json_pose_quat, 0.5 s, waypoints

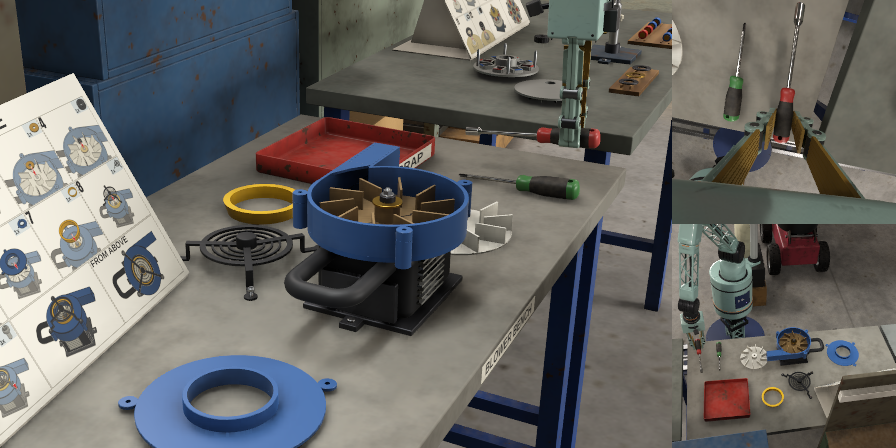R 376 -483 77, -3 2 -100, -41 -91 -1, 32. Base. Camera 817 1107 603, -3 -92 -40, -100 3 0
{"arm": {"position": [0.376, -0.483, 0.077], "rotation": [0.007, -0.977, 0.210, 0.017], "gripper": 0.032}, "base": [0.000, 0.000, 0.000]}

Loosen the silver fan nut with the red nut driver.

{"arm": {"position": [0.407, -0.372, 0.132], "rotation": [0.061, -0.932, 0.318, 0.160], "gripper": 0.000}}
